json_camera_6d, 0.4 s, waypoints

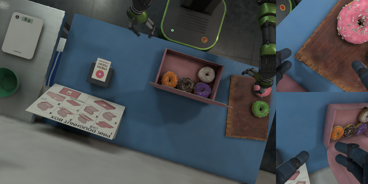R 29 -278 1155, 27 51 81, 93 9 -37, 43, tips 0 -30 145, 12 29 147, -12 29 146. L 602 -52 1290, -5 6 100, 48 88 -2, 101, tips 0 60 146, 12 -59 147, -12 -59 147. Base. Camera 1377, 0 -3 -100
{"right": {"position": [0.029, -0.278, 1.155], "rotation": [0.259, -0.854, 0.451, 0.926, 0.087, -0.368], "gripper": 0.043, "thumb": [0.000, -0.030, 0.145], "index": [0.012, 0.029, 0.147], "middle": [-0.012, 0.029, 0.146]}, "left": {"position": [0.602, -0.052, 1.290], "rotation": [0.878, -0.474, 0.072, 0.476, 0.879, -0.024], "gripper": 0.101, "thumb": [0.000, 0.060, 0.146], "index": [0.012, -0.059, 0.147], "middle": [-0.012, -0.059, 0.147]}, "base": [0.000, 0.000, 0.000]}

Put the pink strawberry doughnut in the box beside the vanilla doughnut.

{"right": {"position": [0.029, -0.278, 1.155], "rotation": [0.259, -0.854, 0.451, 0.926, 0.087, -0.366], "gripper": 0.043, "thumb": [0.000, -0.031, 0.145], "index": [0.012, 0.030, 0.147], "middle": [-0.012, 0.030, 0.147]}, "left": {"position": [0.712, -0.028, 1.296], "rotation": [0.883, -0.465, 0.064, 0.467, 0.884, -0.028], "gripper": 0.105, "thumb": [0.000, 0.061, 0.146], "index": [0.012, -0.061, 0.147], "middle": [-0.012, -0.061, 0.147]}, "base": [0.000, 0.000, 0.000]}
